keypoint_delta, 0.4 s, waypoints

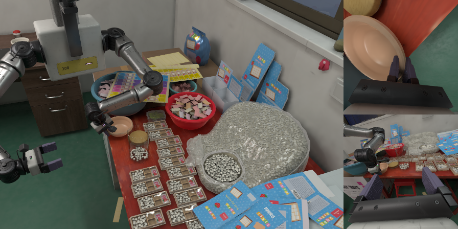R -435 808 752, 86 0 51, 51 0 -86, 94. L -301 961 1066, 27 94 22, -72 35 -60, 12. Base. Camera 998, 2 62 79, 100 -4 0

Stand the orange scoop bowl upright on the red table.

R500500500500500500500500501 L500501501486507486514493511 B500500500
